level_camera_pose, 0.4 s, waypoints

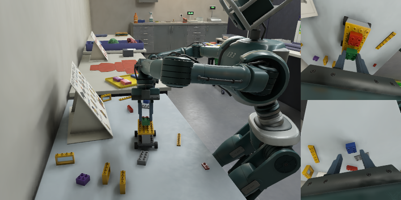R -22 483 1357, -15 94 -31, 90 0 -44, 54. L -19 418 887, 1 94 -34, 100 1 6, 30. Base. Camera 533, 0 36 93, 100 0 0
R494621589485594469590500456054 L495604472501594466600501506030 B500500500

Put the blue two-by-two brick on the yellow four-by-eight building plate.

R495627589485594469590500456014 L495606475501594466600501506001
